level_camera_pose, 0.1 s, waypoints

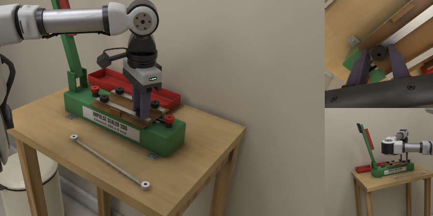R -34 389 674, 0 100 0, -48 0 88, 31. Base. Camera 487, 2 49 87, 100 -5 0
R492597418500600500452500588031 B500500500

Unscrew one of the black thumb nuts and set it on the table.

R492597418500600500451500587000
